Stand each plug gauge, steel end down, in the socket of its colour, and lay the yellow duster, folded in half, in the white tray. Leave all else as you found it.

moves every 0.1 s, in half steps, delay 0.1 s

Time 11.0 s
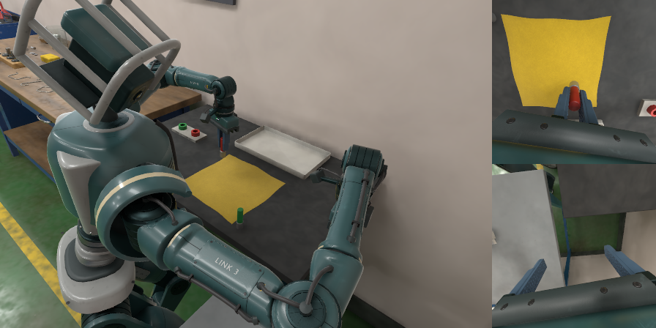C534 R557636371500600500553500585110e524602307 L486646488500600500439500579017e426599530

L453500598502492501500
L454498600502492501500
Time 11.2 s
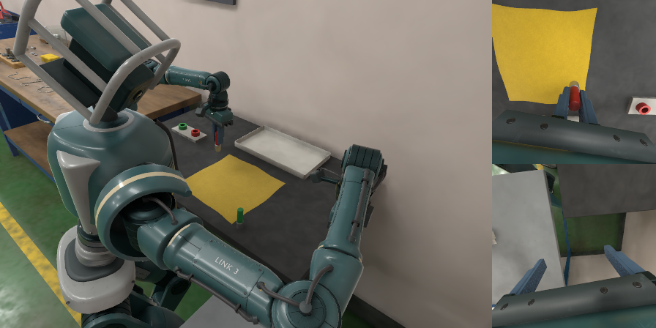C534 R557636371500600500553500585110e524602307 L480646499501600500437500577017e415600532

L454500597500492500500
L453500598500492500500
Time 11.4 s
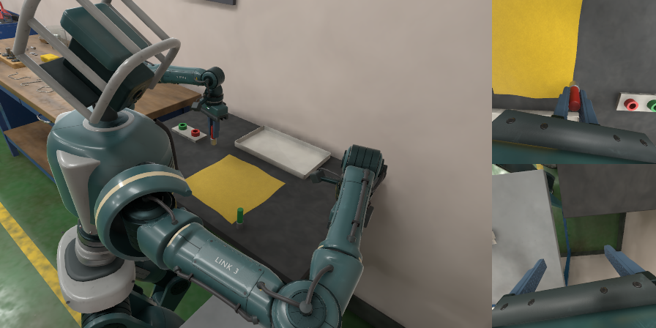C534 R557636371500600500553500585110e524602307 L475646509500600500435500576017e406600532

L453500598502492501500
L453498598502492501500
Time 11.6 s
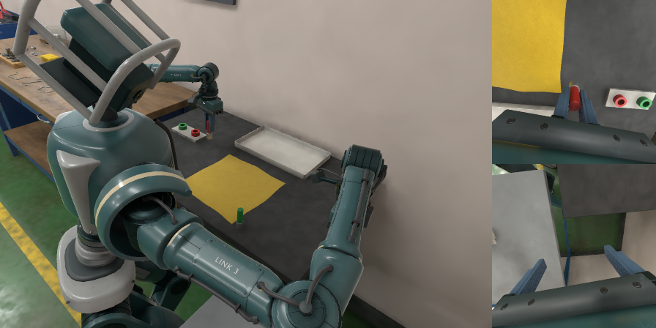C534 R557636371500600500553500585110e524602307 L470646520500600500432500574017e398602531

L453498598500492500500
L453500598500492500500
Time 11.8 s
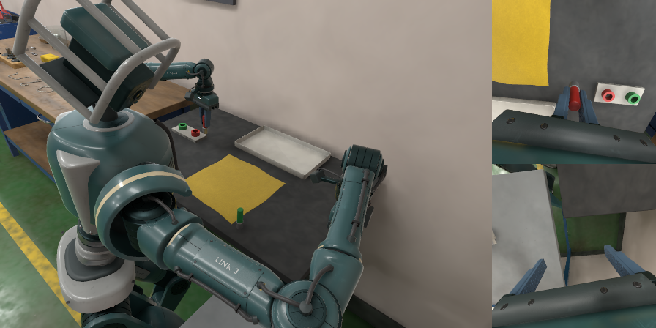C534 R557636371500600500553500585110e524602307 L464646533500600500430500571017e389602530

L453500598502492501500
L458504589502492501500
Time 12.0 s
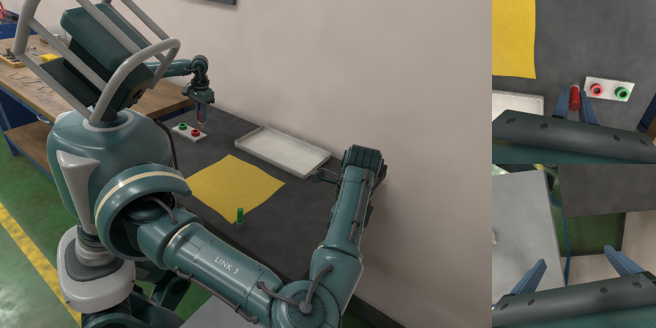C534 R557636371500600500553500585110e524602307 L460646541500600499428500570017e387603529

L467508569501494498500
L479516545501496498500
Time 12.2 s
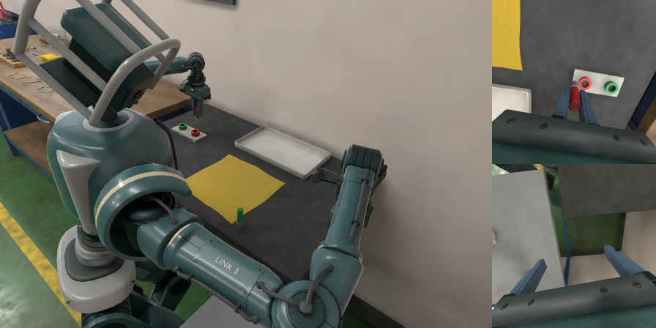C534 R557636371500600500553500585110e524602307 L456647550500600499426500568017e385603529

L489522522
L496526507
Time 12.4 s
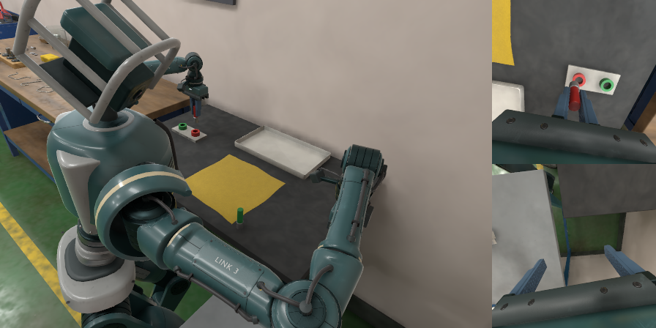C534 R557636371500600500553500585110e524602307 L454650554500600500425500567017e383604528

L500528500
L500522500
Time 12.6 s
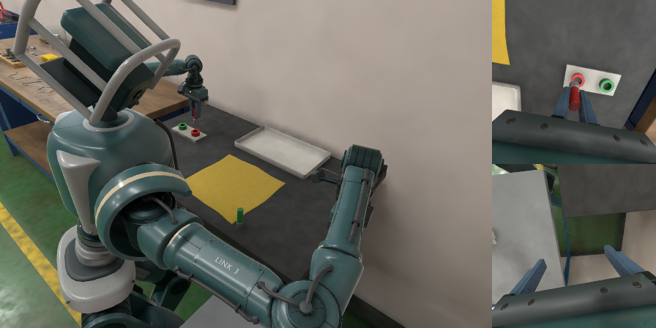C534 R557636371500600500553500585110e524602307 L454652554500600500425500567017e383604528

L500510500
hold
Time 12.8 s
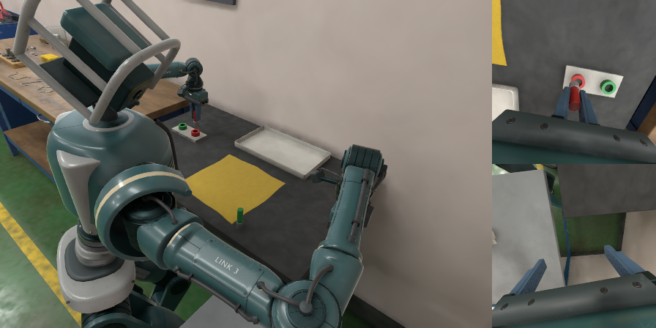C534 R557636371500600500553500585110e524602307 L453654554500600500425500567017e383604528

L501500498
hold
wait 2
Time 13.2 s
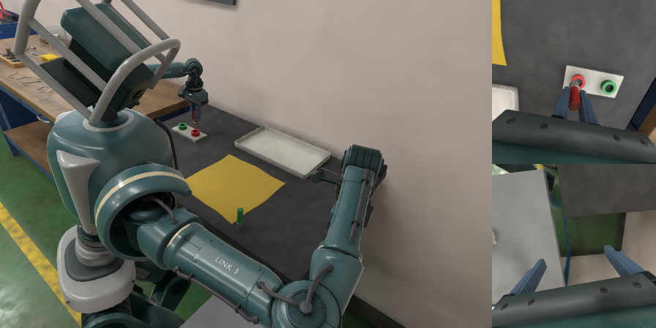C534 R557636371500600500553500585110e524602307 L454654554500600500425500567017e383604528

hold
L495512509
L489526517
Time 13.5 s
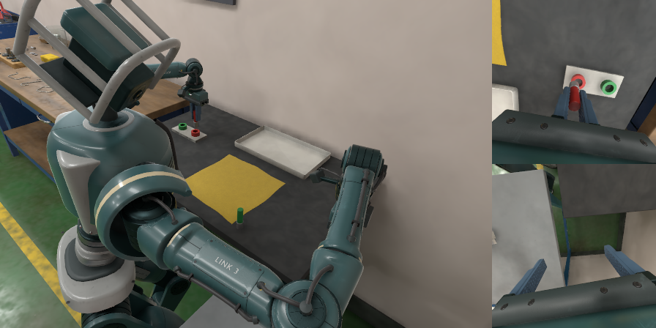C534 R557636371500600500553500585110e524602307 L453655555500600500425500567017e383604528

L489532514
L495528506
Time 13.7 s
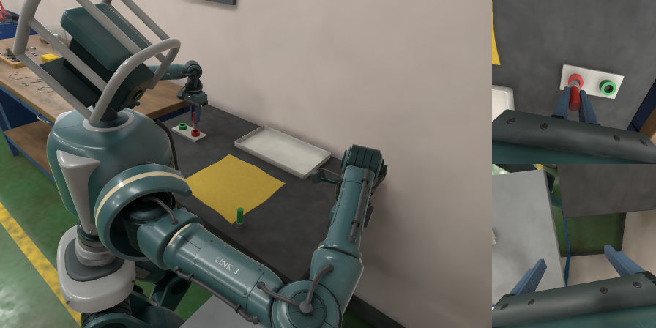C534 R557636371500600500553500585110e524602307 L452658556500600500426500567017e383604528

L500524500
L501522498
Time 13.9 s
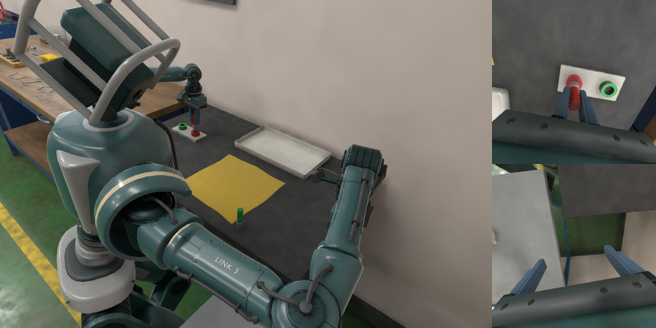C534 R557636371500600500553500585110e524602307 L452661557500600500425500567017e382605528

L501524498
L500526500
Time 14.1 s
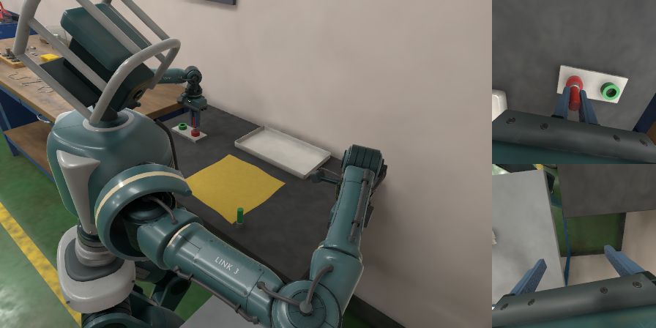C534 R557636371500600500553500585110e524602307 L452664557500600500425500567017e382605528

L500518500
L500506500
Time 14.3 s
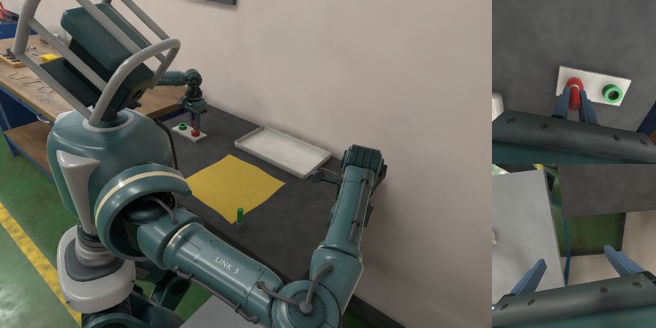C534 R557636371500600500553500585110e524602307 L452666557500600500425500567017e383605528

hold
hold
L500506500500500500519
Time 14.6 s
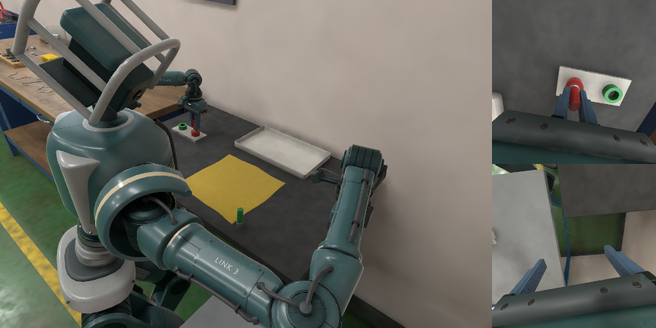C534 R557636371500600500553500585110e524602307 L452666557500600500425500567017e383605528

hold
hold
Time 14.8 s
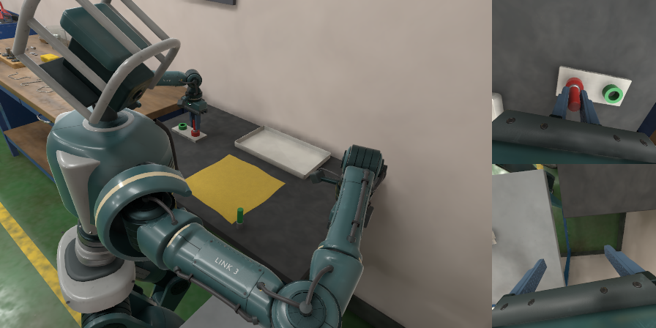C534 R557636371500600500553500585110e524602307 L452666557500600500425500567025e383605528

hold
hold
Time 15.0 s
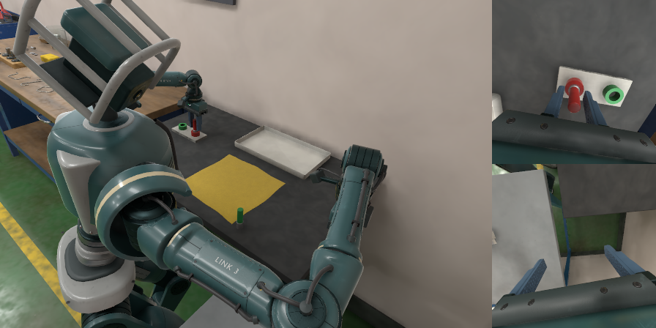C534 R557636371500600500553500585110e524602307 L452666557500600500425500567036e383605528

hold
L500482500
L500448500
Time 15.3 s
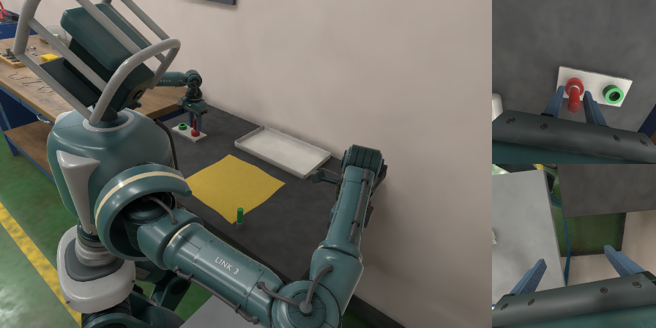C534 R557636371500600500553500585110e524602307 L452666557500600500425500567036e383605528

L506426487500500500510
L516424461500498500500
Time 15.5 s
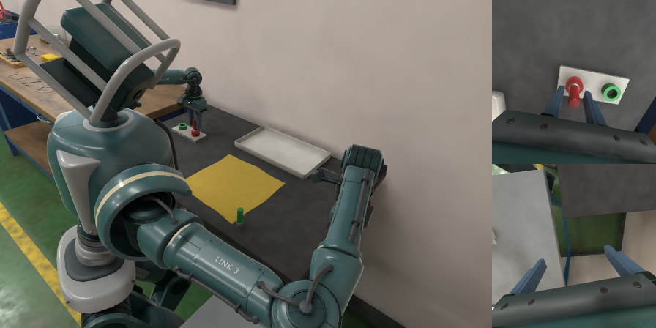C534 R557636371500600500553500585110e524602307 L452659556500600500425500567037e382605528

L526446433
L534476411499496502500
